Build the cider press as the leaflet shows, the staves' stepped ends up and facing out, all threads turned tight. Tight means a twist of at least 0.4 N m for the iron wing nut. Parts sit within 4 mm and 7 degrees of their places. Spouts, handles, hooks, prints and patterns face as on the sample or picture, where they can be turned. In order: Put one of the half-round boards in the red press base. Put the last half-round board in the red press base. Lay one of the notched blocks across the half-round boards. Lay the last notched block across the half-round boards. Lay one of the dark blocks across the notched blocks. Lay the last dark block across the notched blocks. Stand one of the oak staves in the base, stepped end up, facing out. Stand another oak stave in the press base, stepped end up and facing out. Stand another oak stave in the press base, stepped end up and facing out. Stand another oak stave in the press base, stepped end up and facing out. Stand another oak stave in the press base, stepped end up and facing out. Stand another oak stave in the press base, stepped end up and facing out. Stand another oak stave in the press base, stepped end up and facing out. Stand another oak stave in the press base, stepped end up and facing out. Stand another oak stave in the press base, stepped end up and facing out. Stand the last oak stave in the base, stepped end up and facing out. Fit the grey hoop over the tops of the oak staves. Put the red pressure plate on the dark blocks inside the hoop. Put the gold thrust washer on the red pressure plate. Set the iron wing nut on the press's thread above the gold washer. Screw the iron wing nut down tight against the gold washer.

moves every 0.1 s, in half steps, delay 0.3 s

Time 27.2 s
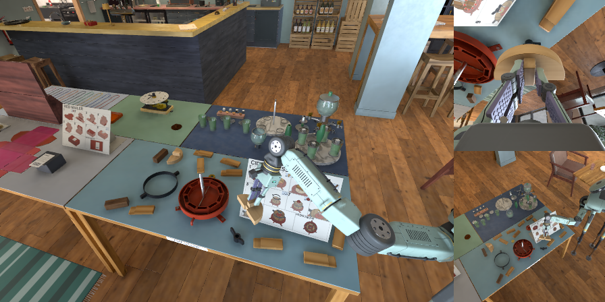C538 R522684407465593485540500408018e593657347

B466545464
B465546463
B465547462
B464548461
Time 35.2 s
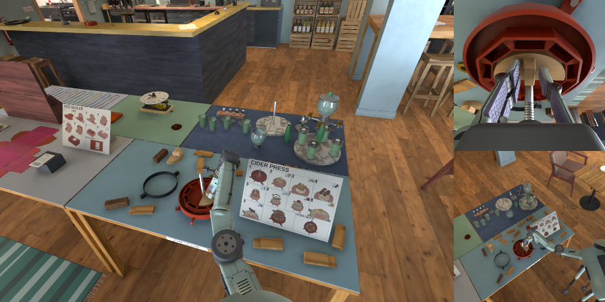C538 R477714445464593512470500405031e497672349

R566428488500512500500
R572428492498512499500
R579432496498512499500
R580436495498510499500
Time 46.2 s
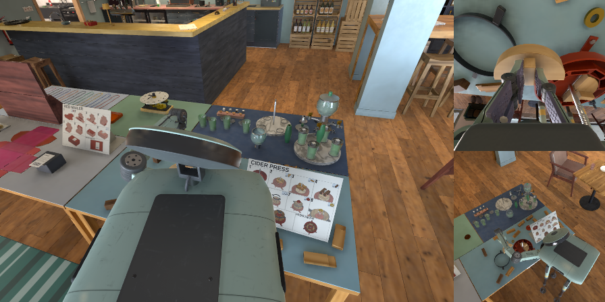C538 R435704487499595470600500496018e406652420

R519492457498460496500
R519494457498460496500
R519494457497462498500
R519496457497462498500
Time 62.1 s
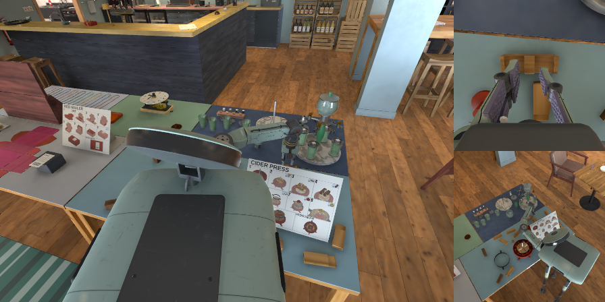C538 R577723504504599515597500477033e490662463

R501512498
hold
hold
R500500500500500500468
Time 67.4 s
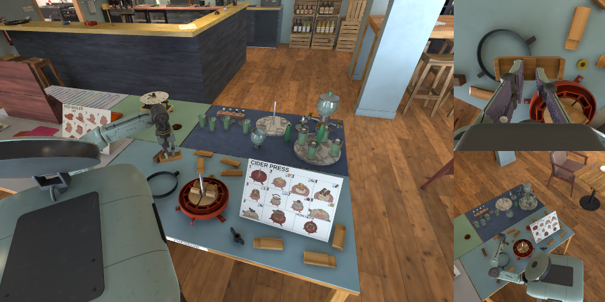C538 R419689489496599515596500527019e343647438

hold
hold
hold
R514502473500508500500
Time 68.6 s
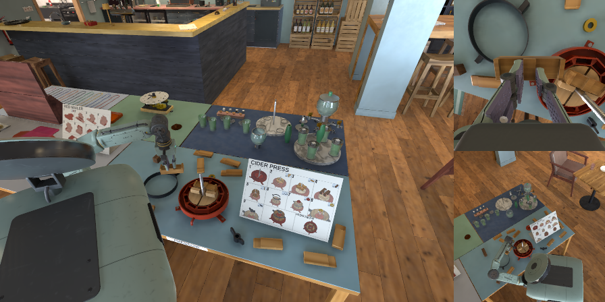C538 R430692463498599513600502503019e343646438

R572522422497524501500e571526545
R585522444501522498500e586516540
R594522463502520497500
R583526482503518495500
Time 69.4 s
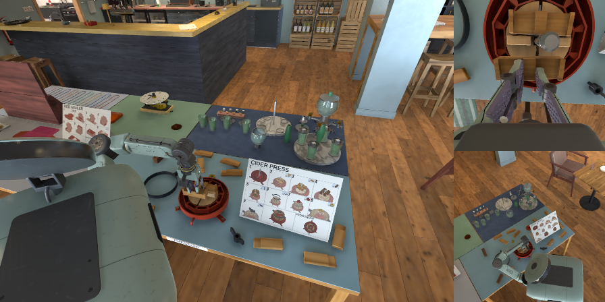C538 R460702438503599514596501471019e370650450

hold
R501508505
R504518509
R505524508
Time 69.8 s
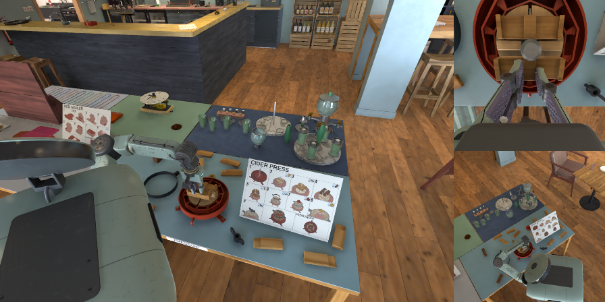C538 R461703439505599515595500470019e371651451

R502526504
R500524500
R499522502
hold
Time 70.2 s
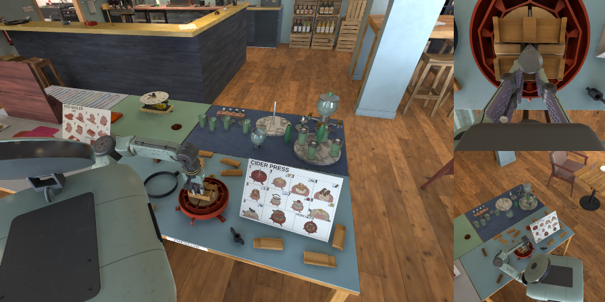C538 R462708440504599515595500470019e371653452

R500504500
hold
hold
R500502500500500500510
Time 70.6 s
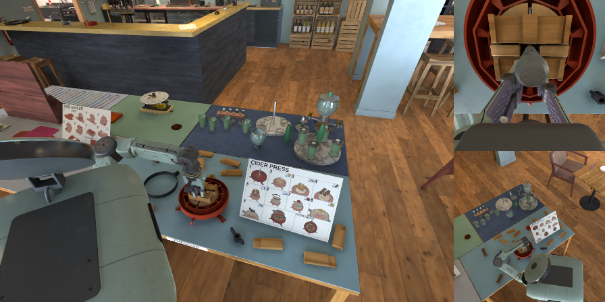C538 R462711440505599515595500470019e371655452

hold
hold
hold
R495488501e491490495
R486468503498502499500e482484491
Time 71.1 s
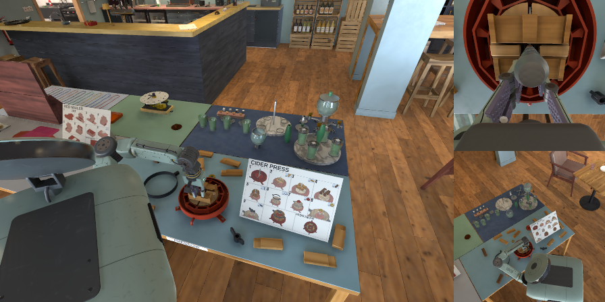C538 R462711440505599515595500470029e371655452

R462460512497504501500
R427470528497504501500
R409486543496504500500
R406494560496504500500
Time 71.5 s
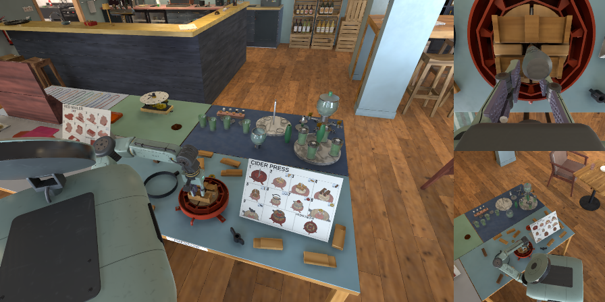C538 R460706441505599514595500469030e367653451

R416502571497504501500e413532474
R424506580496504502500e431528475
R432506585496504502519e449528481
R436508592e461522484
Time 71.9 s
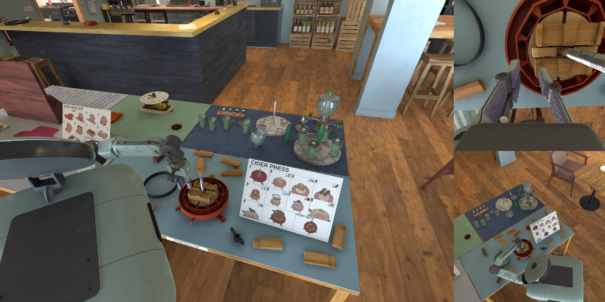C538 R441703452506599511594498466030e346659446

R438510591499502502500
R437512593498502503500
R439514594
R441514595499502502500e492514498
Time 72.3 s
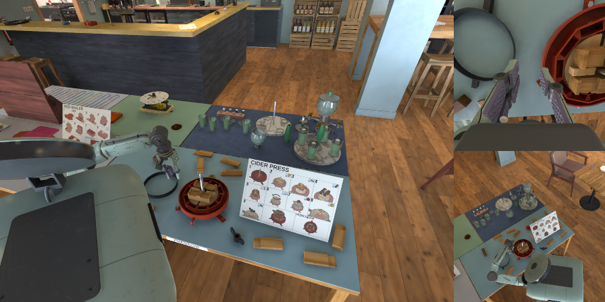C538 R426705470506599508593498463041e337665442

R444514593499502502500e501510503
R444516593499502502500e506508506
R445520595498502503500e514508511
R446520598498502503500e523508516
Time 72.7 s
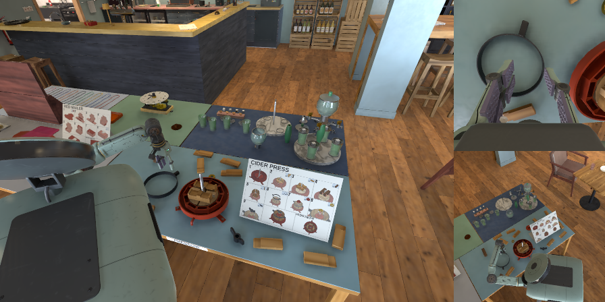C538 R412708490505600506592498462049e335669441

R448522595499502502500e528508519
R448522595501504503500e537506524
R450524596500504504500e547506526
R452528595498502503500e560504529
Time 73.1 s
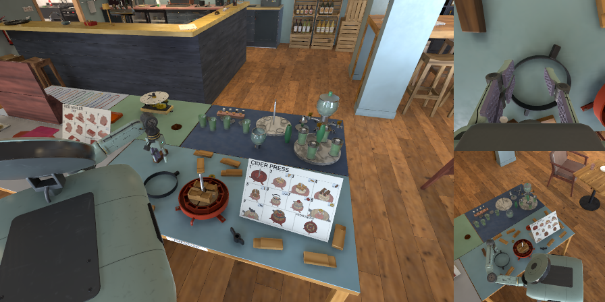C538 R400712511503600503592498460049e339671445

R459532580498502503500
R468536560500504504500
R482532538
hold
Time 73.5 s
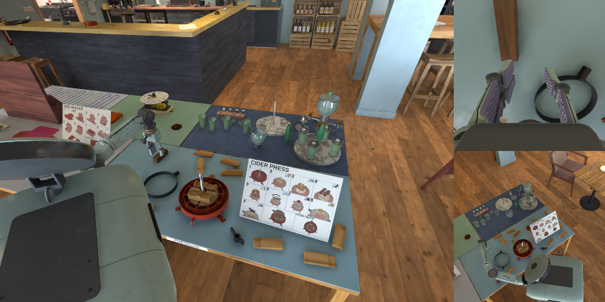C538 R388718531502600500591498458049e351673451

hold
hold
R502500501
R502516501
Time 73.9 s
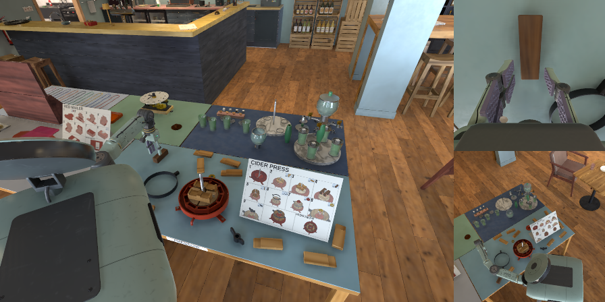C538 R385723537500600499590499457049e356675453

R502544501
R502556501
R502544501
R500522500
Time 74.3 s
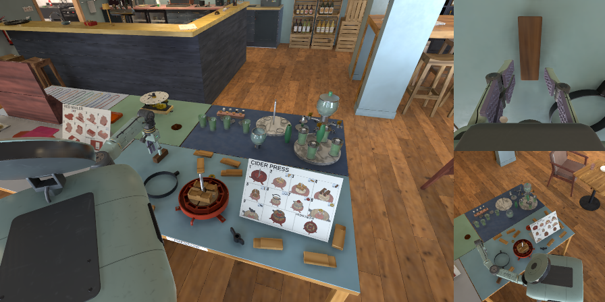C538 R385725537500600500590500457049e355677453

R500508500
hold
R500500500500500500460
R500500500500500500460
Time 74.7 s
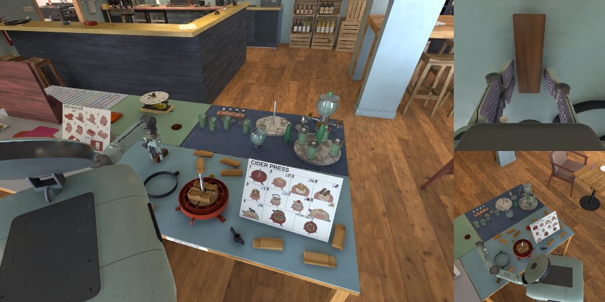C538 R385733538500600500590500457049e354680453

R500500500500500500460
R500500500500500500460
hold
hold
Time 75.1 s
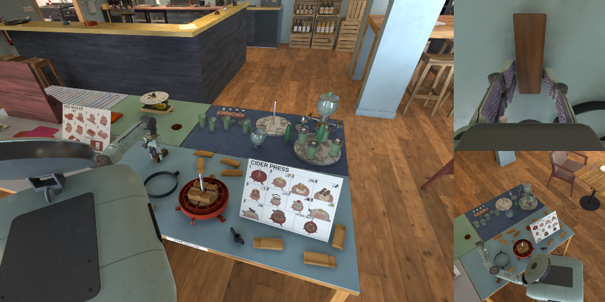C538 R385733538500600500590500457037e354680453

hold
hold
hold
hold
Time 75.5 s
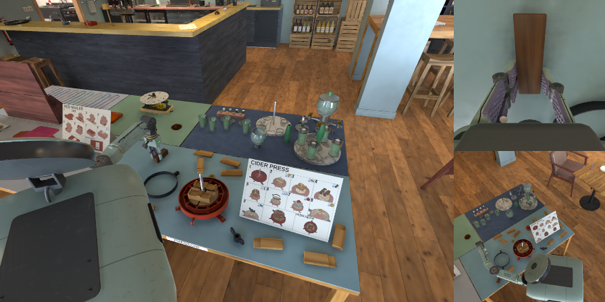C538 R385733538500600500590500457035e354680453

R507476492
R514454480498498499500e490474494
R532444454499496497500e469470486
R549448429499496497500e456478480
R558452416498496496500e457484479
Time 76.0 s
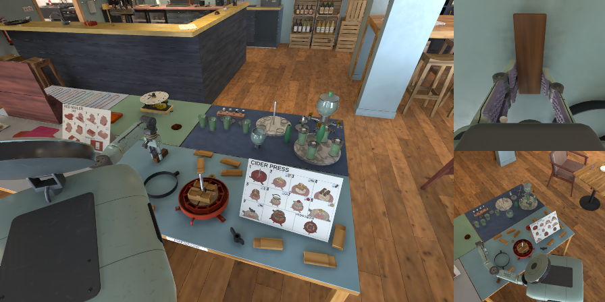C538 R386730537500600500590500457035e353678452

R560458412496496495500e466486482
R560462412496496495500e473486484
R560462412498496496500
R563462410498496496500
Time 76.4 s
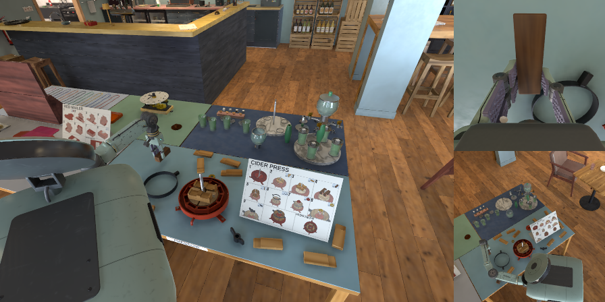C538 R397719521502600500592498460035e344674448

R563466410496496495500e491486492
R562468412496496495500e497476493
R563468410498496496500e501456491
R563468410498496496500e506458494
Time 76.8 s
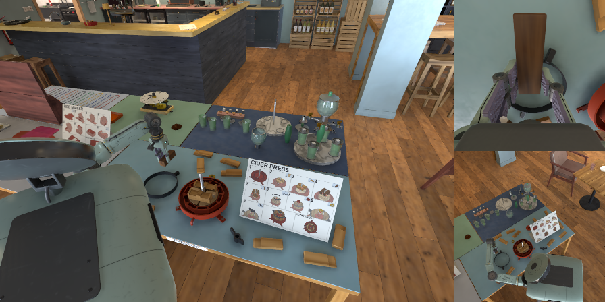C538 R410711502504600499593496463035e340671445

R564472413498496496500e513466498
R568474410496496495500e517478503
R570474411e525480508
R570478411498498496500e532478510
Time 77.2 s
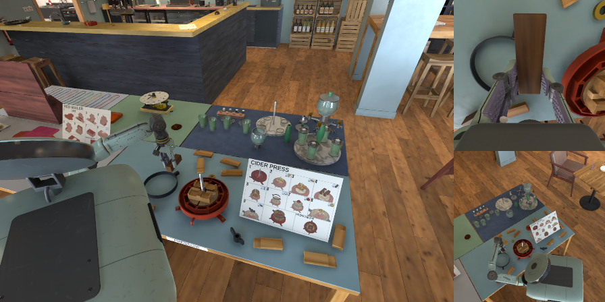C538 R425704481507600498594493466035e341662444

R570484414498496496500e538478511
R572490415497496493500e545494518
R574498416e549504523
R561512434498500496500e544506520
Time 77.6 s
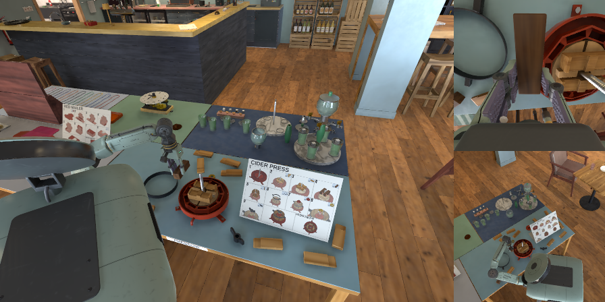C538 R438700464509600497594491468035e348657446

R547520453498500496500e531506514
R526516476498498496500e514508508
Re503502502
hold
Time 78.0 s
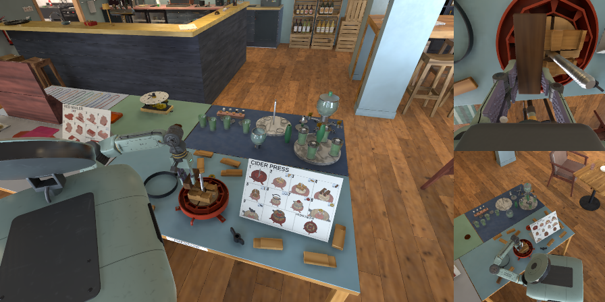C538 R452701448512599496594488469035e357658450

hold
R503506499
R504512498
R504516498
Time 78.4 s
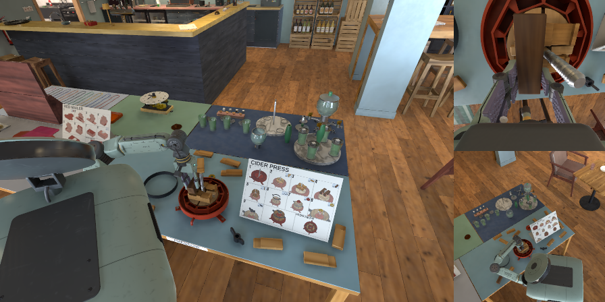C538 R454702446513599496595486470035e358658450

R502514501
R497510501
hold
R498504499503502507500
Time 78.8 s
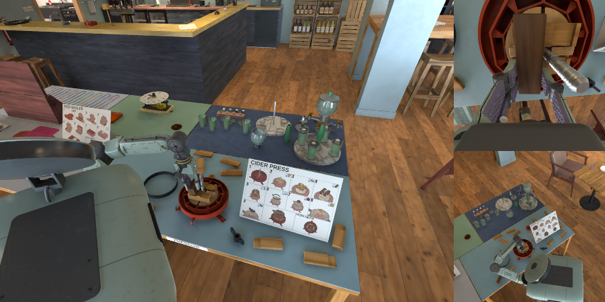C538 R455705446513599496595486470035e358660451

R503506499505500515500
R505506499506500517500
R504506500505500515500
R503504499504500509500
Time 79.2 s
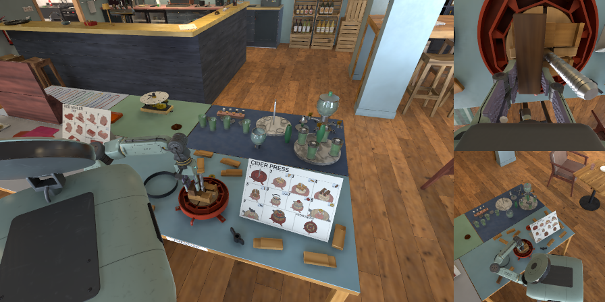C538 R455707446510599497595490469035e361658451

R503502499
hold
hold
hold
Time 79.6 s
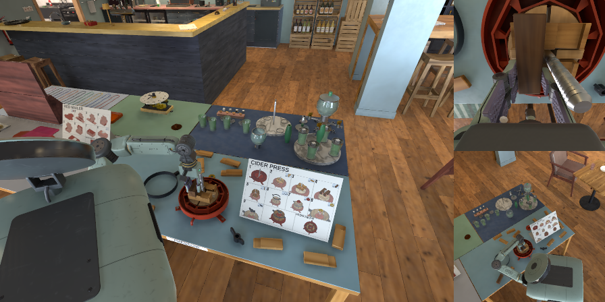C538 R456708446500600500595500470035e366655451

R500500500500500500510
R500500500500500500508
hold
hold
R498486499
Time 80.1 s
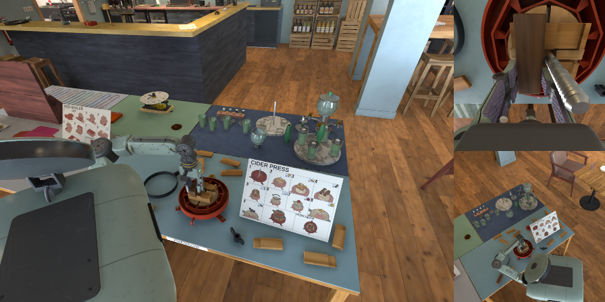C538 R456708446500600500595500470039e366655451

R496462500500502500500
R473450502500508500500
R435460508500518500500e440494480
R402478511500524500500e409508473
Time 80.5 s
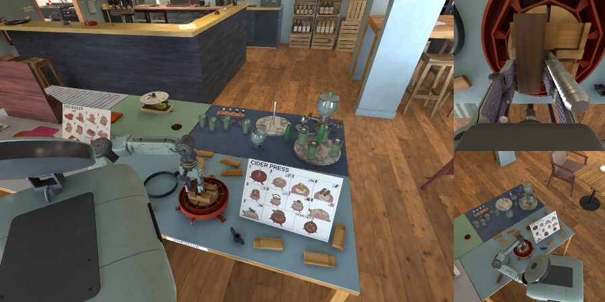C538 R456706446500600500595500469043e366654451

R391490511499526502500
R393500508499526502500
R389506506499526502500e397522450
R387510502499526502506e397502431
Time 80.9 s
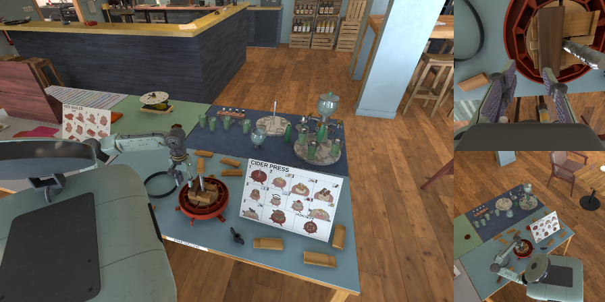C538 R440698447501600500590500457043e349656446

R391514500500526500500e401494417
R393520499500528500500e408508417
R392522501499528502500e415510412
R391524500499528502500e424518410
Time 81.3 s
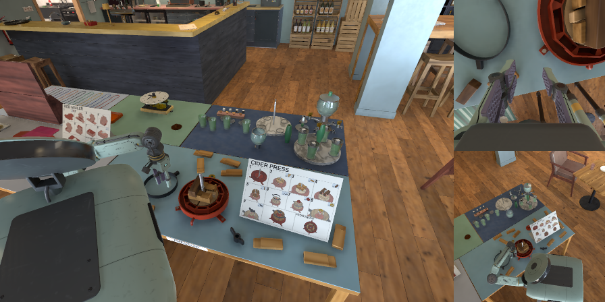C538 R416699448501600500580500440047e326658431

R393524499501526503500e432512403
R393528499501528503500e440502394
R393530499499528502500e449506395
R396530498500528500500e455528403
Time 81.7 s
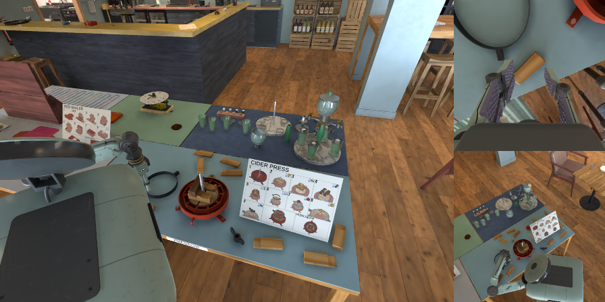C538 R393704448501600500566499425049e309662411

R398534499500528500500e467522408
R398536499501528503500e474524415
R398540499501530503500e478540424
R416542501500530500500e484546441
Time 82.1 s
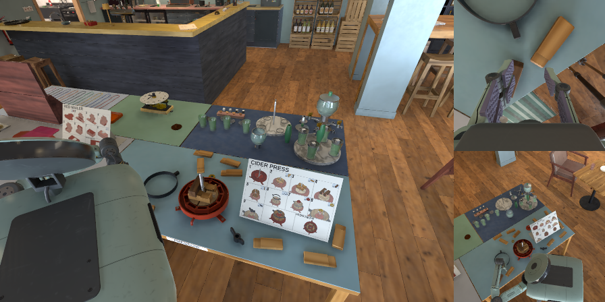C538 R370711447501600500549499413049e299666389

R443540501500526500500e491540464
R469530500501520503500
R490514501
hold
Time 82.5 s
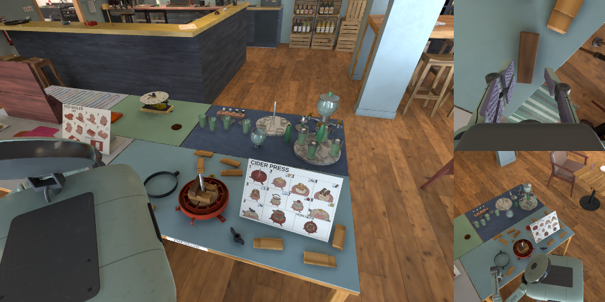C538 R350720447501600500529499404049e296675375

hold
hold
R500500500
R500504500
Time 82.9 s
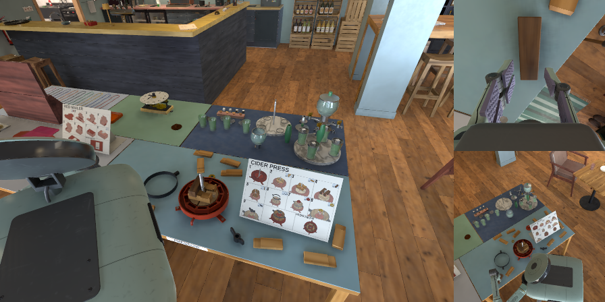C538 R348723447500600500523500403049e295676375

R500530500
R500554500500502500500
R500552500
R500530500
R501514498
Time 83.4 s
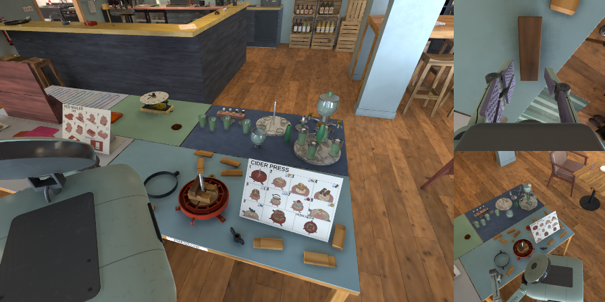C538 R348727447500600500523500403049e295680375

R500504500
hold
R500500500500500500460
R500500500500500500460
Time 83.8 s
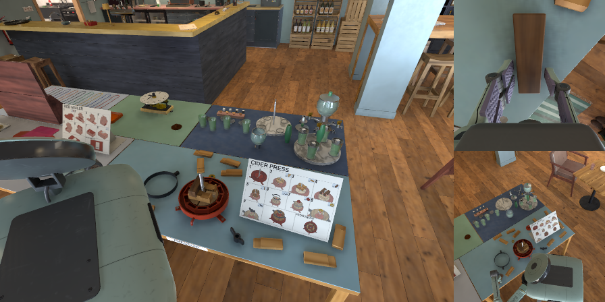C538 R348733447500600500522500402049e295683374

R500500500500500500460
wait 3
R500500500500500500460
R500500500500500500460
hold
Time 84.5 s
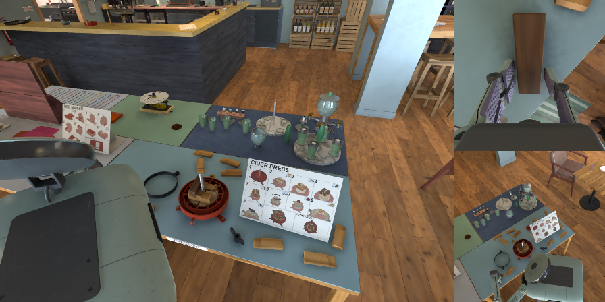C538 R348733447500600500522500402041e295683374

hold
hold
hold
R505476499500504500500
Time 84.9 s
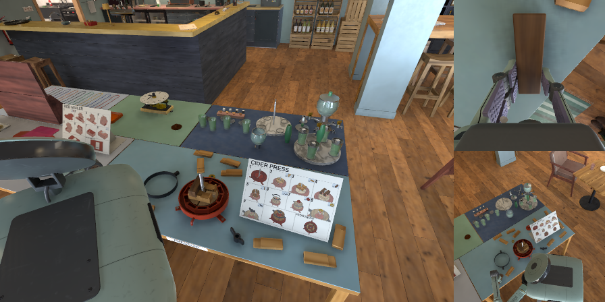C538 R348733447500600500522500402035e295683374

R516452496500512500500e503470511
R543440491497522501500e504458528
R570438488497532501500e511438544
R586444484497536501500e519424554
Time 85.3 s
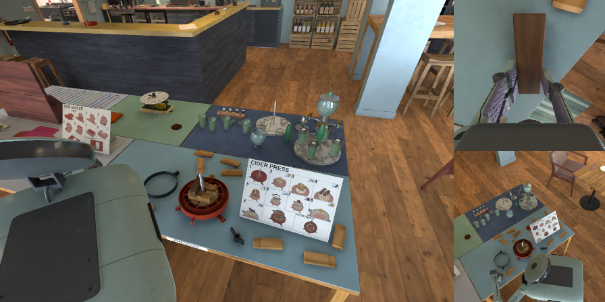C538 R349728447500600500518500402035e295680375

R595450482496534500500e521436562
R596454483497532498500e528454573
R598456484497532498500
R601456484497534498500
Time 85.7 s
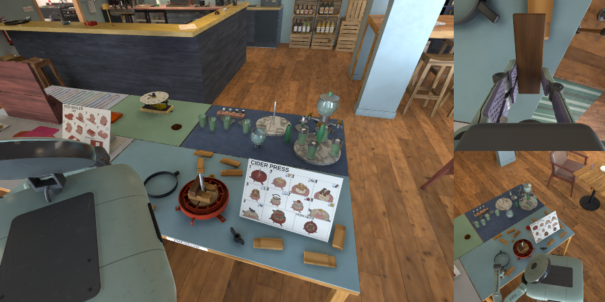C538 R367716444498600498493498400035e299665387

R603458485496532500500
R601462484497530501500e558456586
R601464484498530499500e565472590
R604466483497532498500
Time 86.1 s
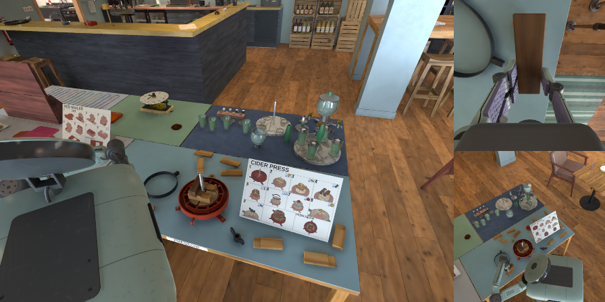C538 R388706440497600496469496405035e308657406

R602470482497530498500
R603472480498530499500
R606472479498532499500
R604478483498532499500
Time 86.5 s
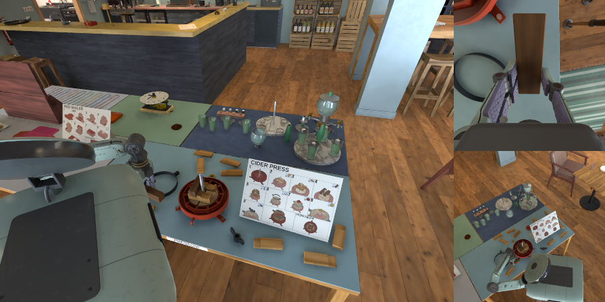C538 R410699437496600495448494415035e324650425

R605480484498532499500
R604482486500532500500e617506561
R606486487500534500500e626522559
R608494495500534500500
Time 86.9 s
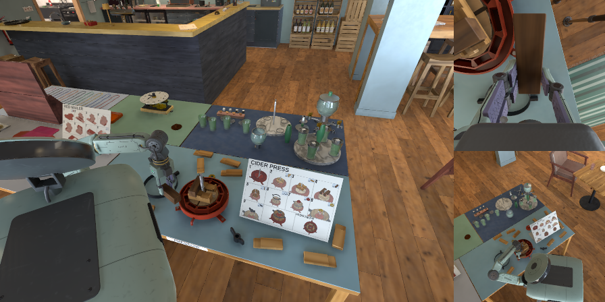C538 R434694432494600495429492430035e347645440

R607498501500534500500
R604500509500536500500
R598504519500538500500e604508509
R588510527500538500500e590510502
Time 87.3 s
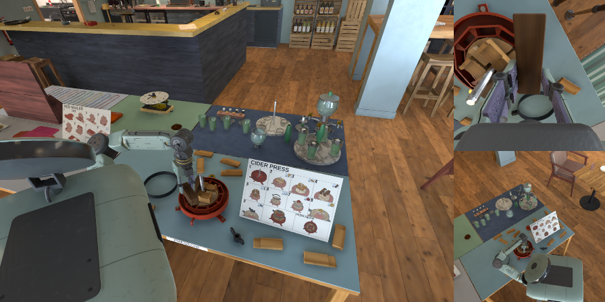C538 R457692431492600496414491451035e375648450

R575514534502536501500e573502495
R555516540502536501500e554504495
R538514546502538501500e535512500
R514516550499538502500e513520505
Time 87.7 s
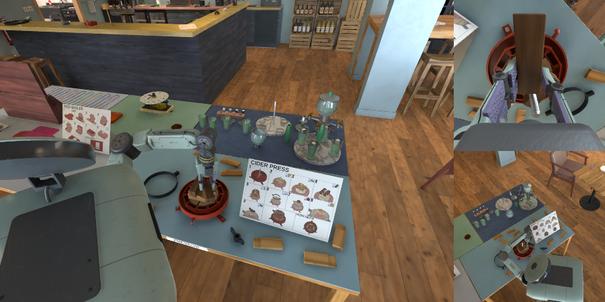C538 R477693436489599498403489477035e395650451

R493518550499536502500e495518509
R481520547501538503500
R474522540502536501500
R475524529502532501500
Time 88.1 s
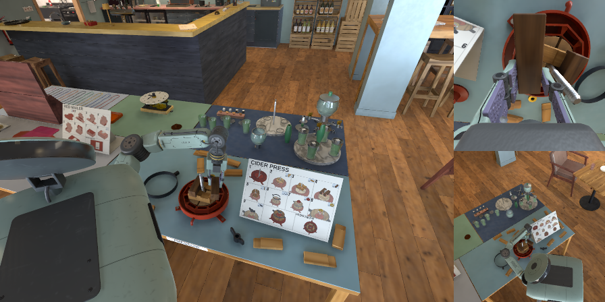C538 R481697446488599501401488505035e400653452

R481522516501524503500
R491512507499514502500
hold
R500500500500500500500
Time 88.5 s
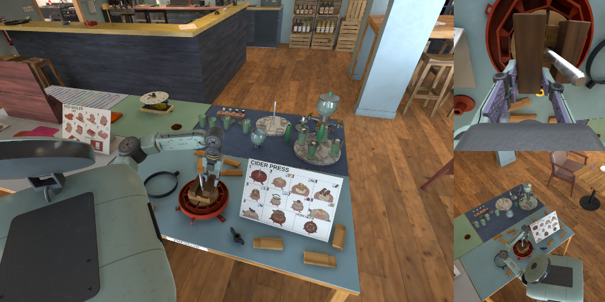C538 R476702452487599504405486528035e395657454

hold
R498500499
R495504501
R491510504
R492516502e490502501
